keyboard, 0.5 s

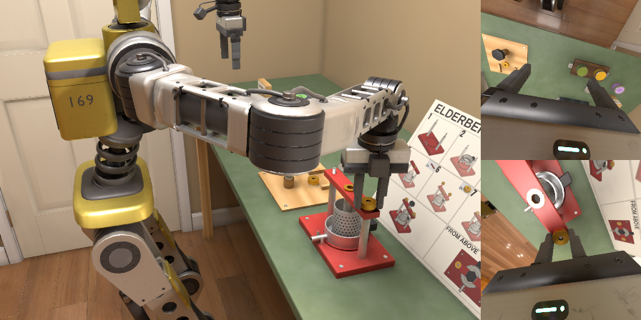R 230 464 704, 0 100 0, 100 0 -5, 29. L -37 323 1229, 0 100 0, -28 0 96, 110. Base. Camera 1417, -1 46 89, 100 3 0

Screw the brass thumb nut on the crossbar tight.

R> e2 z17
